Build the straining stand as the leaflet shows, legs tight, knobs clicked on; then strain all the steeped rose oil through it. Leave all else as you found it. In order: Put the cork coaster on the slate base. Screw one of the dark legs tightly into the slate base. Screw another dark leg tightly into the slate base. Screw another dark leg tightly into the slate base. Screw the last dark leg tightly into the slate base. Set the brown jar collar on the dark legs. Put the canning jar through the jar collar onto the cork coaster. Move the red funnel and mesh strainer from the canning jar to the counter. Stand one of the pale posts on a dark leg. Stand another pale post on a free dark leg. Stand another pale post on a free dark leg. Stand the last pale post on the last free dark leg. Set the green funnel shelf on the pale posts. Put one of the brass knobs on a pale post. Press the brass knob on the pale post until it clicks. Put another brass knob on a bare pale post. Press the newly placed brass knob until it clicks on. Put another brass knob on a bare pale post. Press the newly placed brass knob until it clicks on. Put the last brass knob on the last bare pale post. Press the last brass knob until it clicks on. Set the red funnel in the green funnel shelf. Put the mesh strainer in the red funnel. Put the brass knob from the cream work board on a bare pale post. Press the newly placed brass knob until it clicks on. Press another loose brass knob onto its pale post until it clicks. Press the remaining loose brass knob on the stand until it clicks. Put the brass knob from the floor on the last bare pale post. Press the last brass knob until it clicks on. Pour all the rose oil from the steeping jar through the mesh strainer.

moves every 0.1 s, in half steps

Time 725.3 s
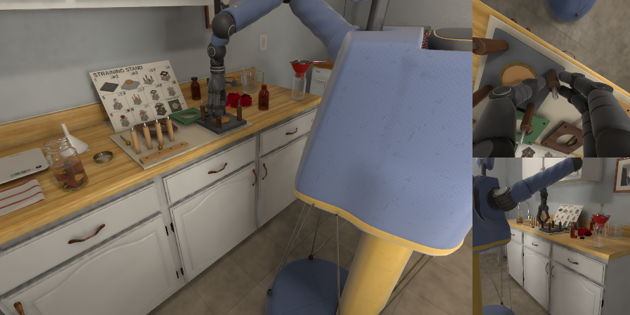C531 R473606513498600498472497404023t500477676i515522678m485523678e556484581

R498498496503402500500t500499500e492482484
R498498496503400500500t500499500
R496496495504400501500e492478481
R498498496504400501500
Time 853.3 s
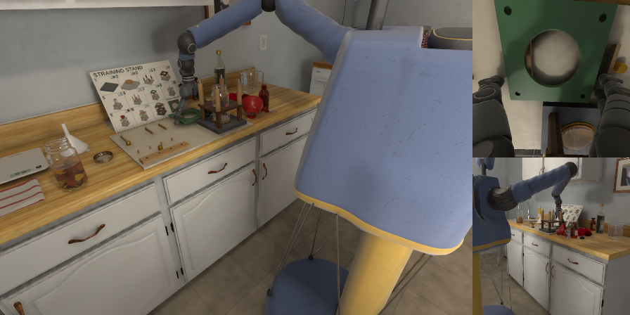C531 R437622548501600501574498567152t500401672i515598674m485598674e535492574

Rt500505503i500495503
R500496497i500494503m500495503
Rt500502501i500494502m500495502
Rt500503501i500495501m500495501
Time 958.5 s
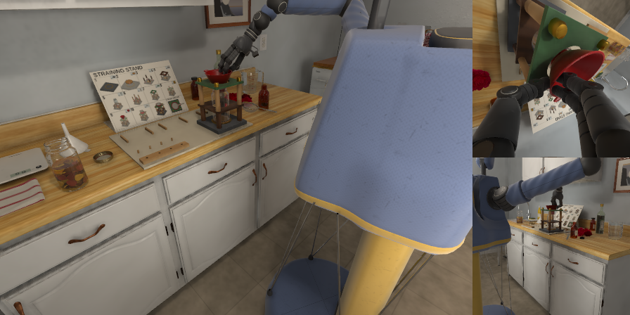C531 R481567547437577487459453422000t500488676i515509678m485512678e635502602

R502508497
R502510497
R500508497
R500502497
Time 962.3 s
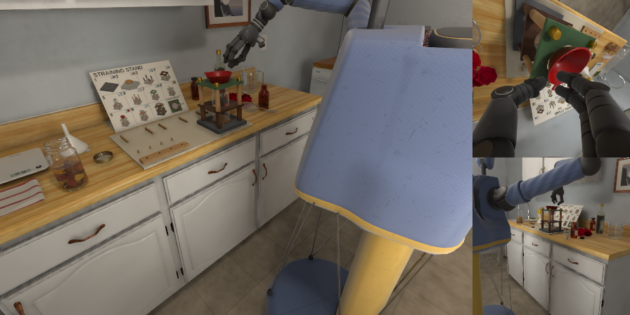C531 R489556549437577487459453422020t500478677i515521678m485521678e643503600

R540470520504494491500t500476500i500524500m500524500e530502493
R554492538510490483500t500473500i500527500m500527500e526504495
R561526556516484475500t500473500i500528500m500528500e515504496
R561558569520482470500t500472500i500528500m500528500e500504500
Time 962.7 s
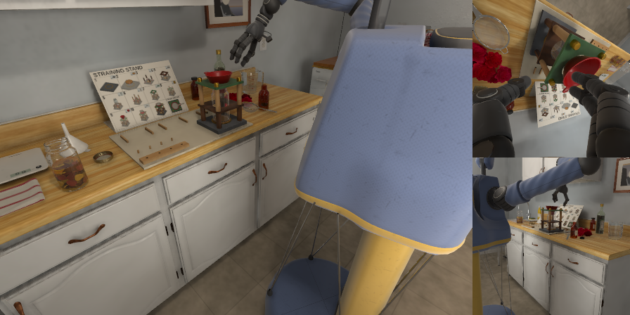C531 R500557558449585488461465415083t500446677i515552679m485552679e647503599

R554586568520482467500i500520499e489502504
R547598563520482470500t500489499e484502505
R539608555520484473500e478508509
R534612548520488477500e479516512
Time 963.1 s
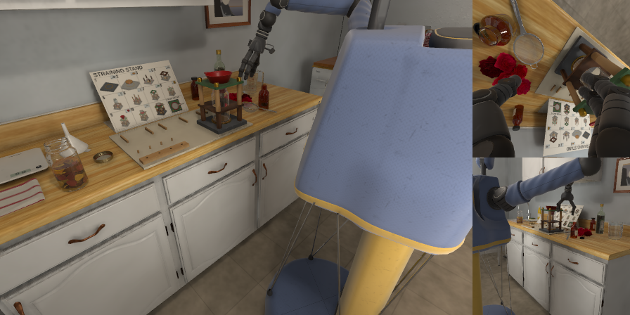C531 R510579572467594495467483407113t500431677i515567678m485567678e645504600

R528610539516490482500e478522513
R522604531511492486500e482524514
R515590524508494489500e483524512
R511572516508496493500e486522509
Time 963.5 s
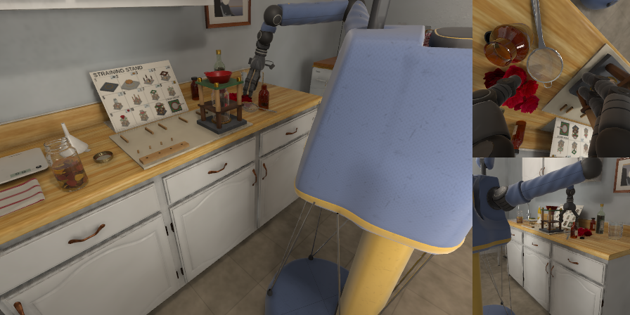C531 R514600579476597500471493405113t500431676i515567678m485567678e640508602

R508552509506498495500e491520508
R505534504e496514505
R502518501
hold
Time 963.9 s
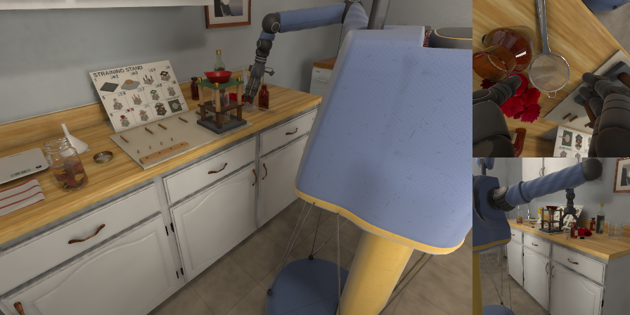C531 R515607580478597502471495404113t500431676i515567678m485567678e638510603

hold
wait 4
R501494498
hold
hold
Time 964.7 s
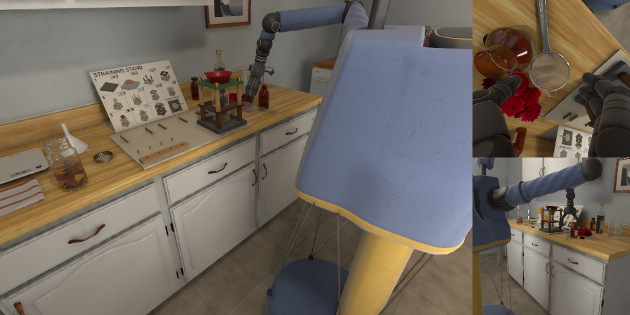C531 R515606580478597502471495404113t500431676i515567678m485567678e639510603

R501498496
hold
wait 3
R497518498503494500500
R493538500506490499500
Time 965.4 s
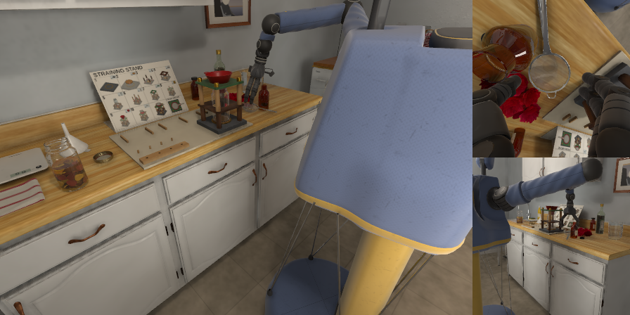C531 R514609580478597502474496404113t500431676i515567678m485567678e638510604

R492546501
R493540500503496500500
R494532498
R496524499
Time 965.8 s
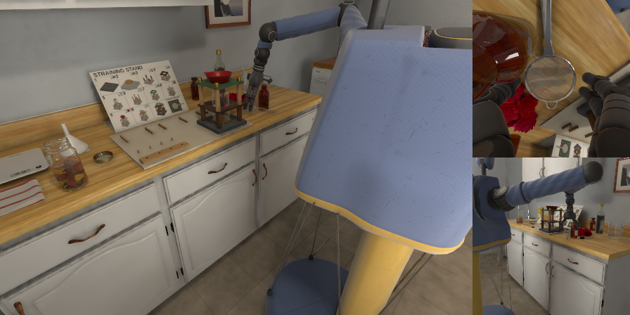C531 R512617581478598503477498403113t500431676i515567678m485567678e634513605

R498512499
hold
hold
Rt500508500i500495500m500497499
Rm500496499
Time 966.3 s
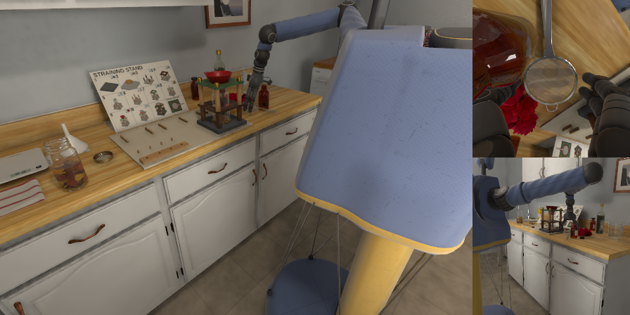C531 R512619581478597503477498403112t500432676i515567678m485566678e634514605

Ri500494500m500496500
Rt500502500i500494500m500494500
Ri500494500m500494500
Ri500494500
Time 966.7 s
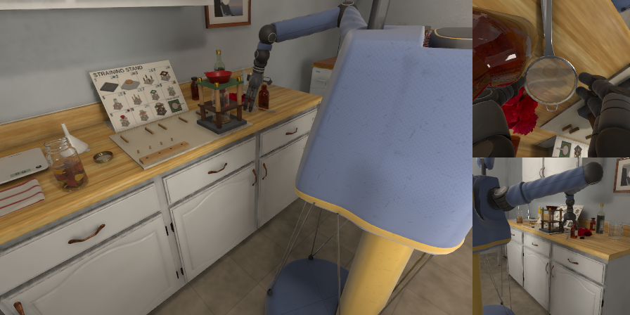C531 R512619581478597503477498403099t500438676i515559678m485560678e634514605

Rt500502500i500494500m500495500
Rt500503500i500494500m500494500
Rt500504500i500495500
Rt500504500i500495500m500495500
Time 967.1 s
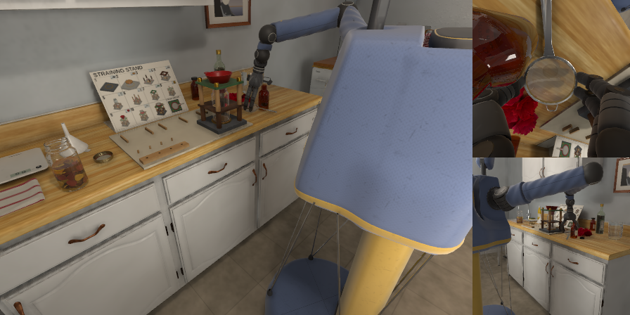C531 R512619581478597503477498403091t500440676i515553678m485554678e634514605

Rt500501500i500499500m500499500
Rt500505500i500496500m500496500
Rt500509500i500493500m500493500
Rt500512500i500491500m500491500
hold
Rt500513500i500490500m500490500
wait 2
R498484493
R494468491
R492448487
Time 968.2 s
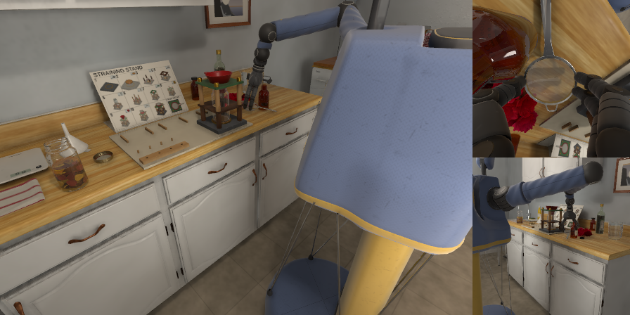C531 R512616580478597503477498403088t500441676i515552678m485552678e634513605

R492438487
R491436486
R491442488
R494456491
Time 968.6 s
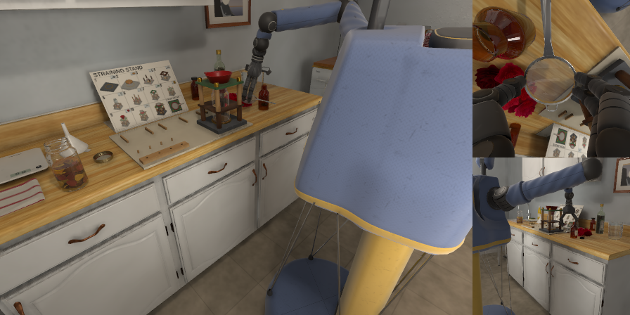C531 R510604578478597504477498403088t500441676i515552678m485552678e633508604

R496468492
R498482493
hold
R500496497
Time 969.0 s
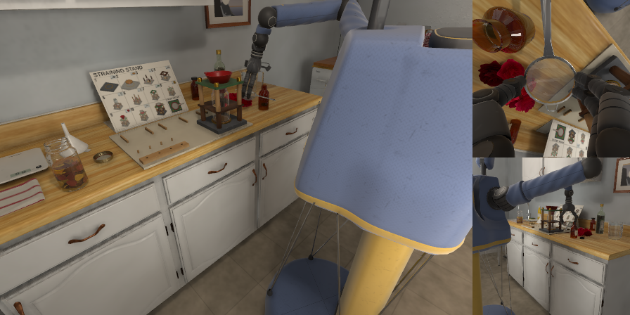C531 R509600577478597503477498403088t500441676i515552678m485552678e632506603

hold
hold
R501478496
R501460496500498500500e509488494
R501446496498486499500e510482493
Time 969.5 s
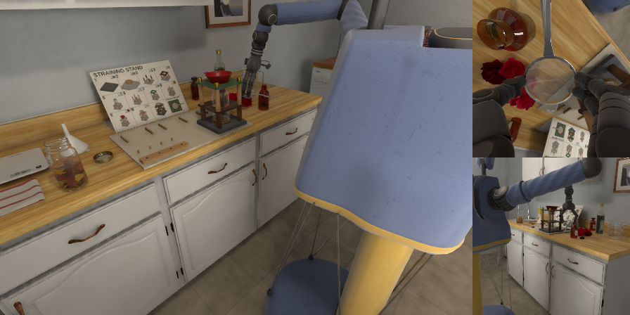C531 R509596577478597503477498403088t500441676i515552678m485552678e633505603

R499442494500470497500e506480492
R498434493501456496500e497476490
R494426491502446494500e491468488
R491420488502442494500e482462487
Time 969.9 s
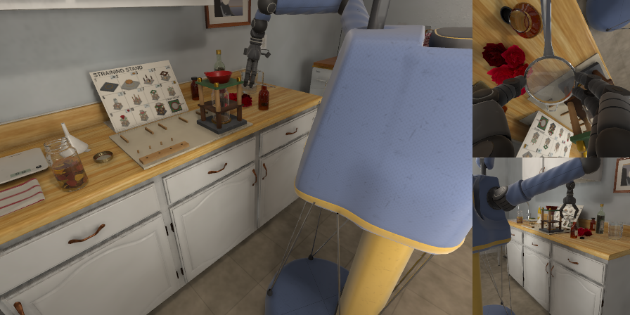C531 R509583576480598497506498400088t500441676i515552678m485552678e632498600

R491422486502442494500e478452483
R488426483502442494500e476428469
R487426480502442494500e472422464
R485428476504442495500e465432466
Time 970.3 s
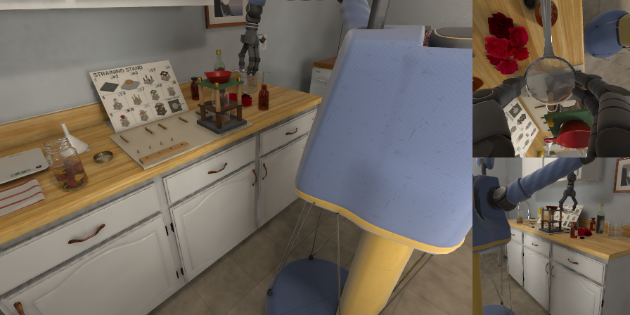C531 R507568574487599492546499411088t500441676i515552678m485552678e627484594

R481432476504442495500e459442471
R476436472504442495500e456428459
R472438467505442496500e458416446
R470442460507442498500e455424446
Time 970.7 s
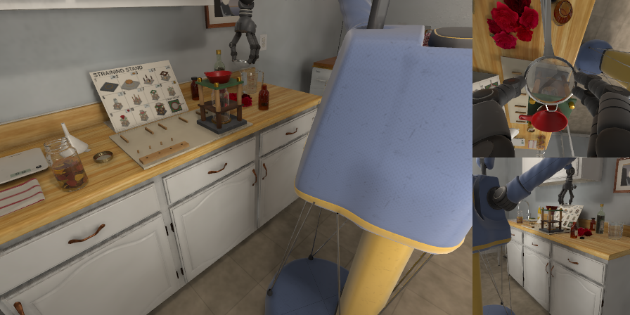C531 R502555568494599490579499438088t500441676i515552678m485552678e618468585

R467448455507444498500e449440454
R459456449506444499500e443448457
R452462444506442499500
R450470440506442499500
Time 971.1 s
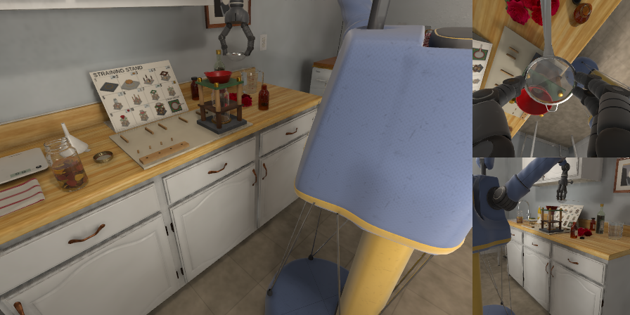C531 R494546558499600493597499475088t500441676i515552678m485552678e606456575

R449478439506442502500
R451486438506442502500e446470462
R455492441506442502500e450472463
R458504443505444504500e454480471
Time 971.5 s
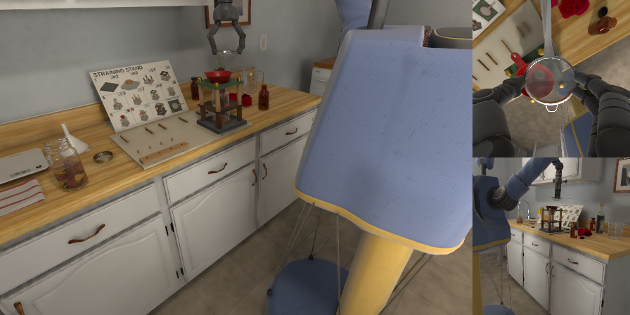C531 R484543546501600497598500518088t500441676i515552678m485552678e594448565

R461512448505448504500e458492483
R467520458503454502500e462508501
R474522465502462504500e467514508
R482520474500472503500
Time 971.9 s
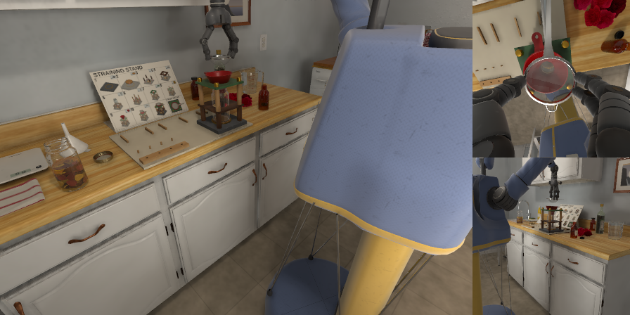C531 R476548537500600500587500550088t500441676i515552678m485552678e586447563

R488514479500480503500
R495506486502490501500
R499500492502496501500
hold
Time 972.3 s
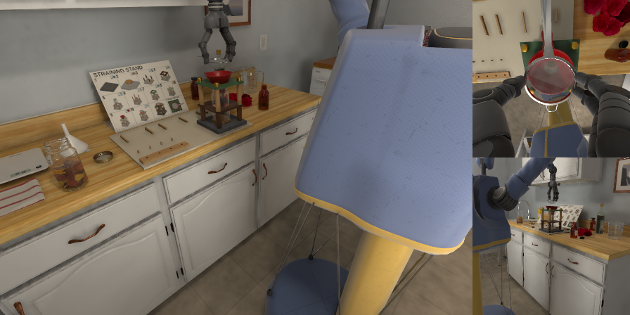C531 R475550535499600501582500558088t500441676i515552678m485552678e584448562

hold
hold
hold
hold
R501500496
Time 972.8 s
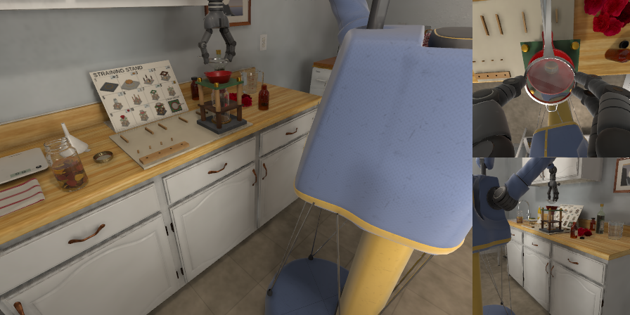C531 R474550535499600501582501558088t500441676i515552678m485552678e584448563

R500504497
R501508498502498501500
R501510498
R502508497502498501500
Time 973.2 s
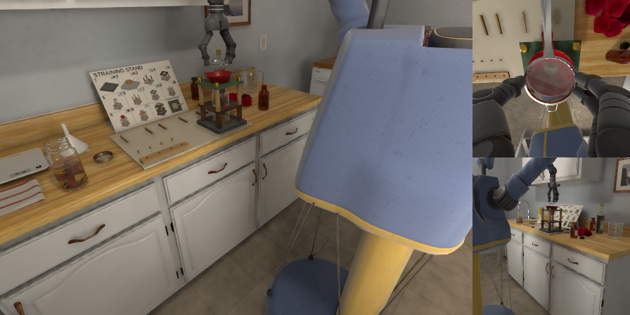C531 R475552535498600501581501559088t500441676i515552678m485552678e584449563

R501508496500498500500
R501508496502498501500
R501510498502498501500
R501508498502498501500
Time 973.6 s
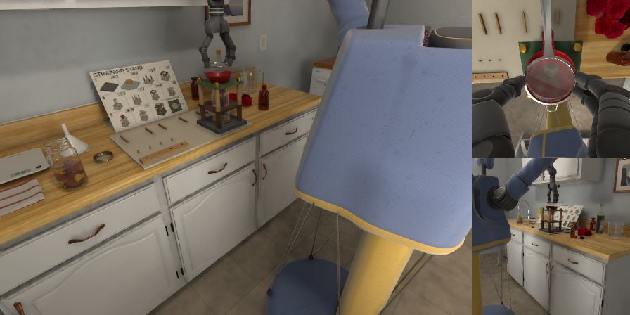C531 R475554535498600502580501560088t500441676i515552678m485552678e583449564

R502510497500498500500
R501510496
R500510497
R500508497
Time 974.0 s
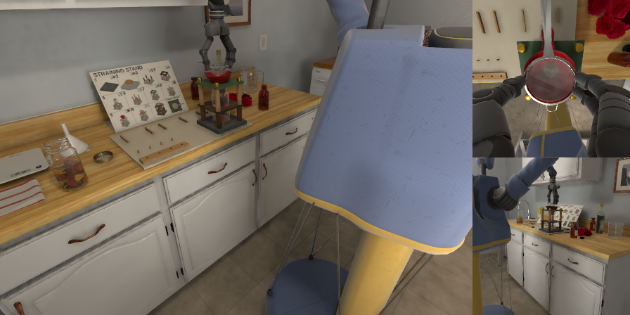C531 R474557535498600502580501561088t500441676i515552678m485552678e582451565

R501508496502498501500
R501508496
R502508497
R501510498
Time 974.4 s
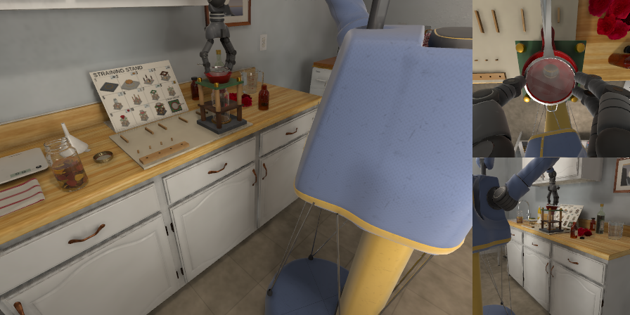C531 R475559535497600502579501561088t500441676i515552678m485552678e582452566

R500510497
R501510496
R501508496
R501496496
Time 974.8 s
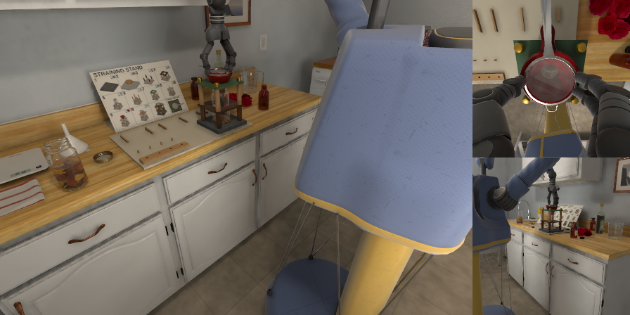C531 R475561535498600502579500561088t500441676i515552678m485552678e581452567

hold
hold
hold
hold
hold
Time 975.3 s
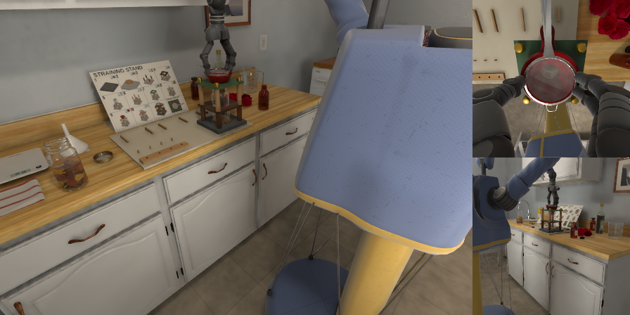C531 R475561535497600502579501561088t500441676i515552678m485552678e581452567

R500496497t500510500i500492499m500492499
R501494498t500504500i500497500m500497500
Rt500499500i500501500m500501500
Rt500498500i500502500m500502500
Rt500497500i500503500m500503500
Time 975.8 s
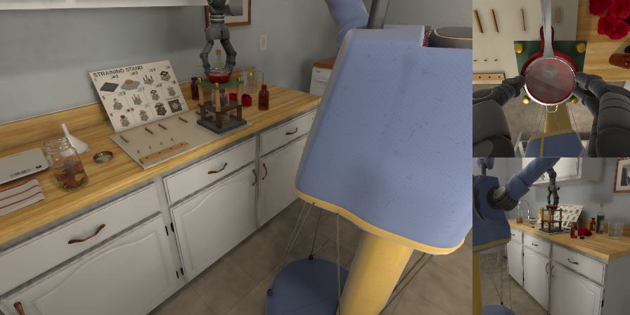C531 R475560536497600502579501561091t500440676i515553678m485554678e582452567

Rt500496500i500504500m500504500
Rt500493500i500511500m500510500
Rt500496500m500509500
R501498496
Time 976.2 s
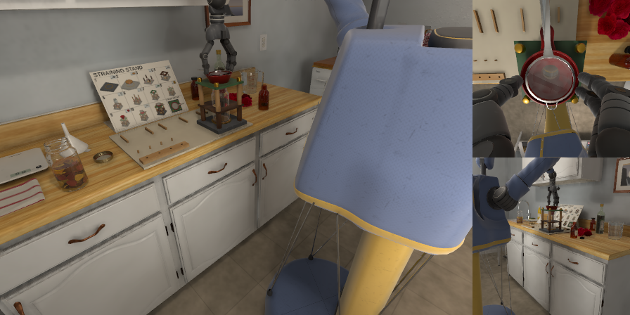C531 R475560536497600502579501561105t500434677i515562678m485562678e582452567

hold
hold
R501478496t500496500i500504500m500504500
R501460496t500491500i500509500m500509500
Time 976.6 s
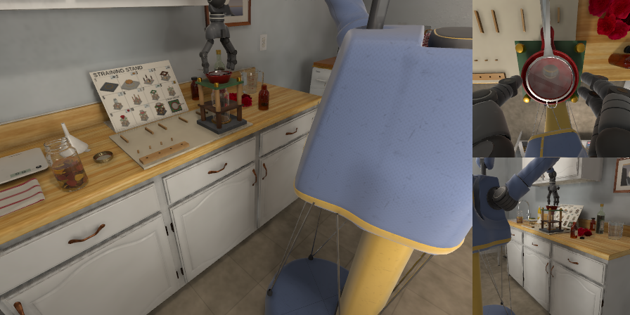C531 R475558536497600502579501561111t500433677i515566678m485566678e582452567

R499450492500502500500
R494452485498504499500
R472462464492516494500
R449474439484528491500e434500478
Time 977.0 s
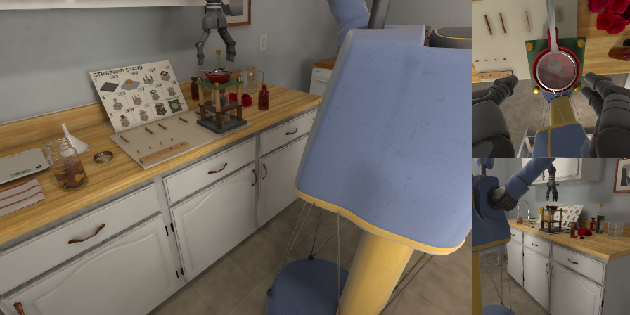C531 R471549530500600498584501555124t500426677i515573678m485573678e581449563

R427496420480538487500
R419512411477544488500
R417526410474548491500
R418532413472548494500
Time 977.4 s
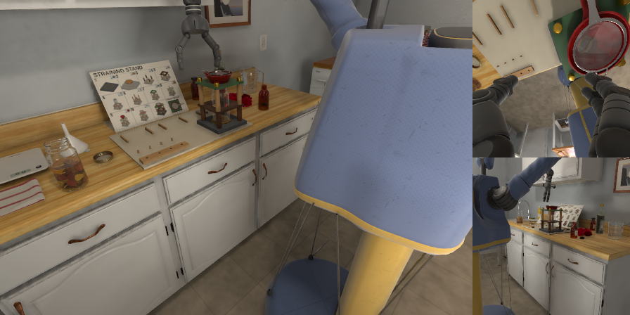C531 R454553512505598482597500525125t500425677i515573678m485573678e561455562

R421536413470548497500e431592548
R421538413471548498500
R422542411470548500500
R421544413469548504500
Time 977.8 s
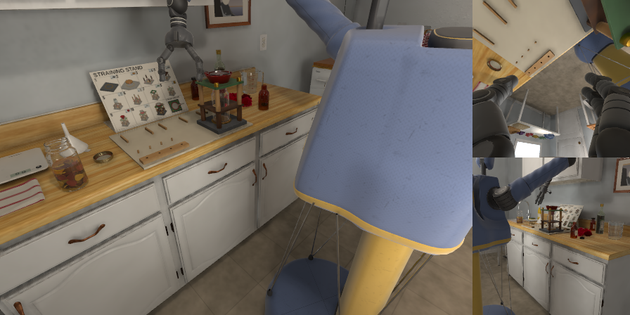C531 R438561494497592462600499492125t500425677i515573678m485573678e547474570

R421546415470548507500
R422546414472548511500e465616549
R423548412473548512500e465610539
R426548409472548514500e464608531
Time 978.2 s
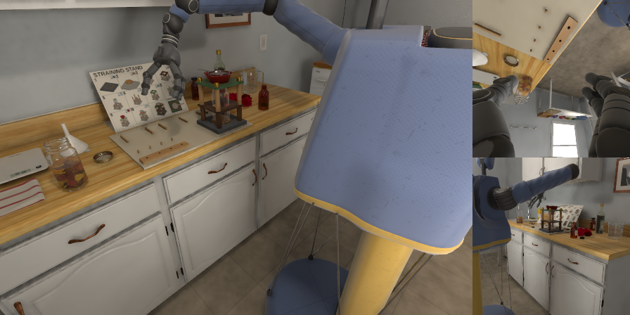C531 R421571476477583450591500459125t500425677i515573678m485573678e537496578

R426550412472546517500
R426552412476546519500
R426552412478546519500
R427552407480544520500e442588484
